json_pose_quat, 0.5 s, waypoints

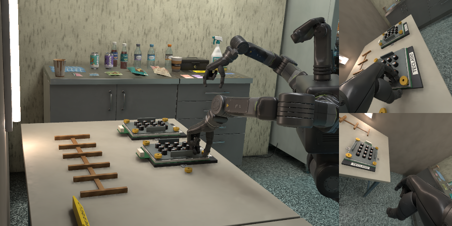R 452 -367 188, 0 0 -100, 100 0 0, 35, tips 15 12 125, 15 81 125, 6 44 74, -10 40 66, -22 40 59. L 459 196 44, 0 -1 -100, -77 64 -1, 24, tips 15 -27 125, 24 -66 125, 6 -65 125, -10 -40 66, -21 -39 60. Base. Camera 390 1698 568, 12 -96 -25, -99 -14 6
{"right": {"position": [0.452, -0.367, 0.188], "rotation": [0.000, 0.708, 0.707, 0.001], "gripper": 0.035, "thumb": [0.015, 0.012, 0.125], "index": [0.015, 0.081, 0.125], "middle": [0.006, 0.044, 0.074], "ring": [-0.010, 0.040, 0.066], "little": [-0.022, 0.040, 0.059]}, "left": {"position": [0.459, 0.196, 0.044], "rotation": [0.002, 0.423, -0.906, 0.004], "gripper": 0.024, "thumb": [0.015, -0.027, 0.125], "index": [0.024, -0.066, 0.125], "middle": [0.006, -0.065, 0.125], "ring": [-0.010, -0.040, 0.066], "little": [-0.021, -0.039, 0.060]}, "base": [0.000, 0.000, 0.000]}

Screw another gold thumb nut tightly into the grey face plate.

{"right": {"position": [0.454, -0.368, 0.187], "rotation": [0.000, 0.708, 0.707, 0.000]}, "left": {"position": [0.443, 0.176, 0.043], "rotation": [0.002, 0.423, -0.906, 0.002], "thumb": [0.015, -0.028, 0.124], "index": [0.024, -0.066, 0.126], "middle": [0.006, -0.066, 0.125], "ring": [-0.010, -0.041, 0.066], "little": [-0.021, -0.039, 0.059]}}
